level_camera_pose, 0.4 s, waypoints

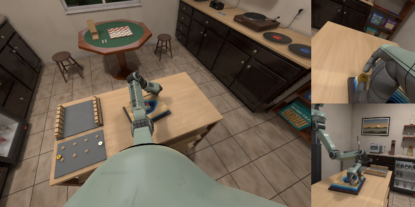R -11 729 654, 4 97 24, 100 -5 2, 16, tips 22 32 128, 23 81 130, 8 53 81, -14 49 72. Base. Camera 796, 0 80 59, 100 0 0
R497682414504597524600495502016t500500500i500500500m500500500r500500500 B500500500

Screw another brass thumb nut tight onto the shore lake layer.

R497682414493598519584496555016i499500500m500500508r500499508
